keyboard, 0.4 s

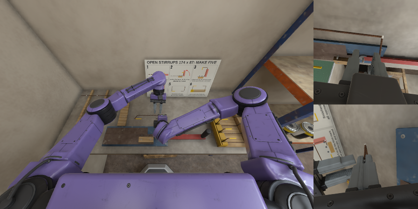R 30 586 302, 0 72 69, 0 69 -72, 3. L 6 589 358, -3 88 -48, 99 -2 -10, 26. Base. Head 0 55. Camera 681, 0 82 57, 100 0 0

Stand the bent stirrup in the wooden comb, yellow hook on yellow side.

R> d90 r20 w12 k12 x3 L> a79 f6 w25 i13 e10 l3
